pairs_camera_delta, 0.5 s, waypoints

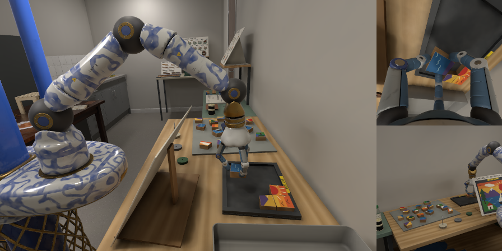R 160 138 649, 12 94 32, 95 -1 -32, 45, tips 0 -28 145, 27 14 146, -29 15 146. Base. Camera 448, -6 -93 -35

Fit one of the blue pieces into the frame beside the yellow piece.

position x=+15 y=+41 z=-72 rotation rx=-0.4 ry=-1.9 rz=-0.5 grip=-15 thumb thumb_x=+0 thumb_y=+2 thumb_z=+0 index index_x=-9 index_y=-2 index_z=-3 middle middle_x=+10 middle_y=-2 middle_z=-2 | base forward=+0 left=+0 turn_left=+0.0
